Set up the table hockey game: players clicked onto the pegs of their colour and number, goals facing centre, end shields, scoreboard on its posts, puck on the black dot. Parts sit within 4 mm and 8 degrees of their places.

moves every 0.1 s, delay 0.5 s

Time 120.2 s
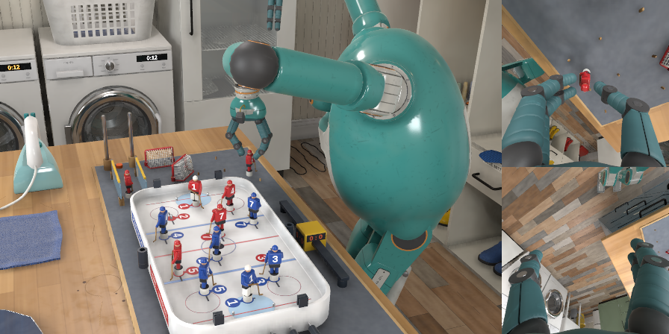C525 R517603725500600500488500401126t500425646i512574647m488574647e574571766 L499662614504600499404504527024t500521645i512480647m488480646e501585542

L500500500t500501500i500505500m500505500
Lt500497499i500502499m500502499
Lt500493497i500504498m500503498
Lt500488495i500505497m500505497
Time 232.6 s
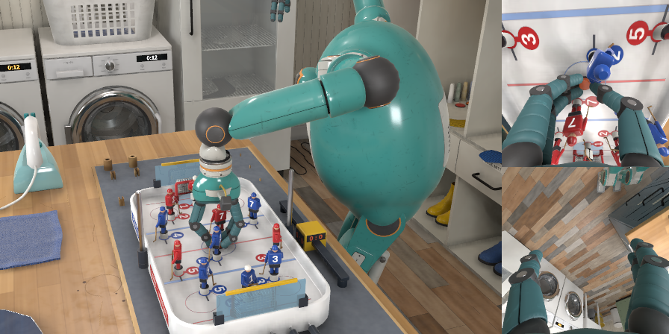C525 R523603753500600500474500403126t500425646i512574647m488574647e586570785 L485664513500600500403500475009t500515646i512489646m488489647e555587526

L500493500t500504500
L500485500t500502499
L500474500
L500466500
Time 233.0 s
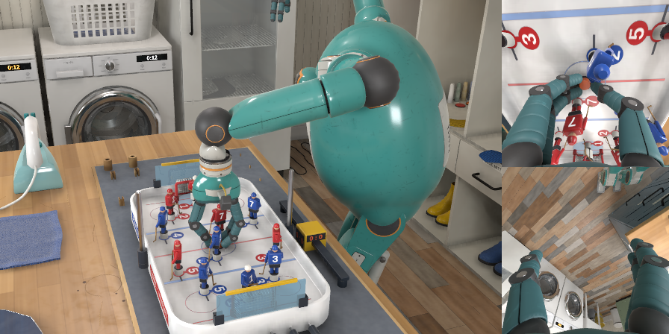C525 R523603753500600500474500403126t500425646i512574647m488574647e586570785 L485664513500600500403500475012t500517646i512487647m488488647e556587526

L500466500
L500470500e501501500
L500478499
L499486499t500504500i500495500m500496500
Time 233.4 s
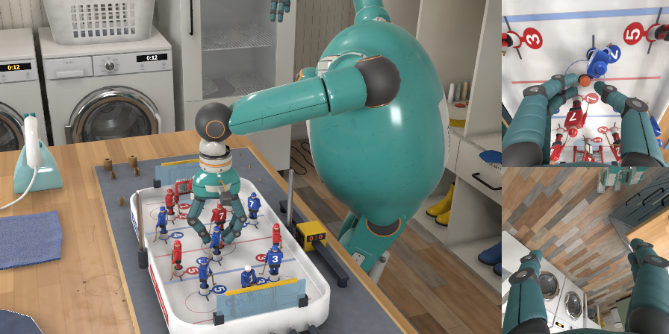C525 R523603753500600500474500403126t500425646i512574647m488574647e586570785 L485661513500600500403500475024t500522646i512481647m488481647e556587526

L499491500t500513500i500487500m500487500
L500494501t500520500i500479500m500479500
Lt500518500i500482500
hold
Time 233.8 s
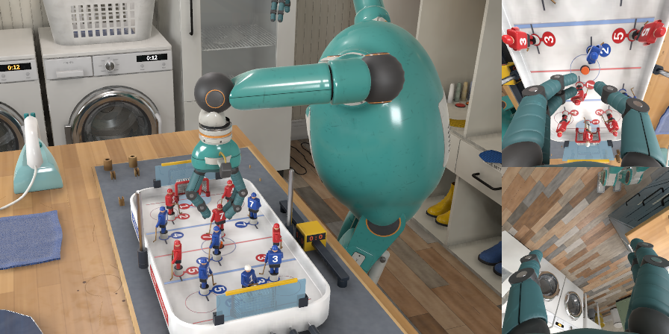C525 R523603753500600500474500403126t500425646i512574647m488574647e586570785 L485646513500600500403500475024t500521645i512480647m488480647e558586527

hold
hold
B499500501
Lm500499500 B491501506
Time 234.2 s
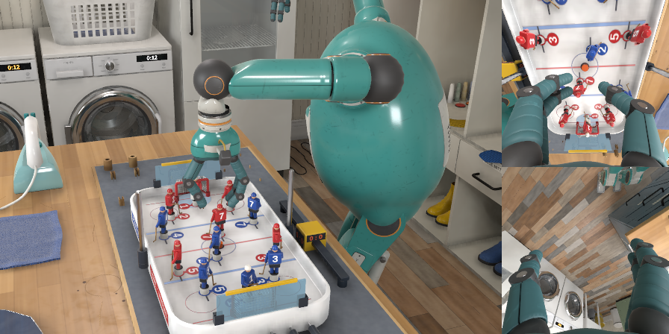C525 R523603753500600500474500403126t500425646i512574647m488574647e586570785 L485641513500600500403500475045t500532645i512470647m488470647e557586527

B476502516
L503499498 B461503526
B451504533
B448504535
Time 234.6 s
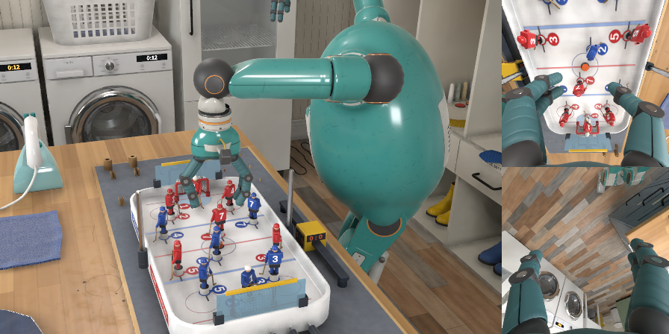C525 R523603753500600500474500403126t500425646i512574647m488574647e586570785 L485641513500600500403500475067t500543645i512459647m488459647e557586527

B452503533
B462502526
B477502516
hold
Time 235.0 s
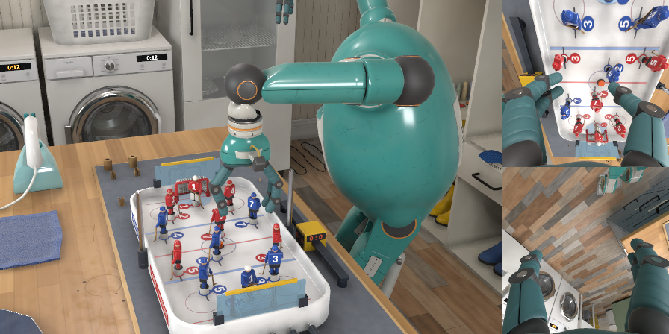C525 R528603746500600500479500402126t500425646i512574647m488574647e588570782 L504641504501600500405501469067t500543645i512459647m488458647e572586523

hold
hold
hold
hold
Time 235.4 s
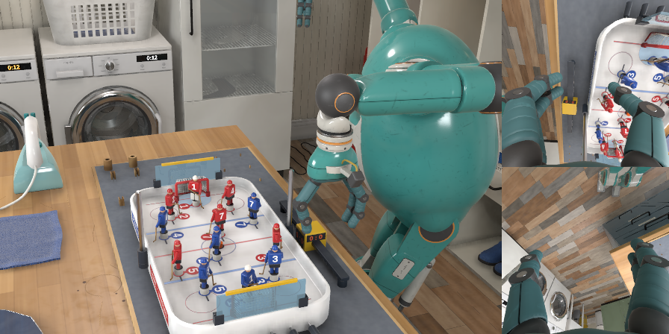C525 R541603735499600500488500401126t500425646i512574647m488574647e596570776 L538641492500600501408500461067t500543645i512459647m488458647e605586517

hold
hold
hold
hold
